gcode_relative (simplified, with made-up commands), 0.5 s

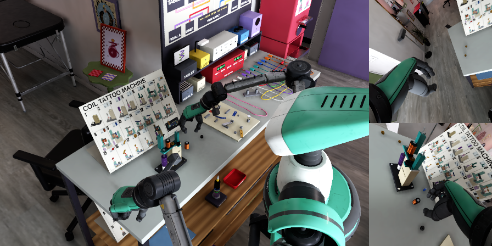R 449 -338 994, 4 1 -100, 97 26 4, 31, tips 15 24 124, 24 69 125, 6 70 125, -10 40 66, -21 39 60. L 468 256 1198, 0 0 -100, -98 18 0, 21, tips 15 -29 124, 24 -65 125, 6 -65 126, -10 -40 66, -21 -40 59. Base. Camera 210 719 1950, 19 -74 -65, -97 -24 0

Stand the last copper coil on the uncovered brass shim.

T1 G91 G1 X0.0 Y0.0 Z0.0 A0.0 B0.0 C0.0 S30.7
T2 G91 G1 X0.0 Y0.0 Z0.0 A0.0 B0.0 C0.0 S21.6
M100 (base) -6.3 2.0 2.3
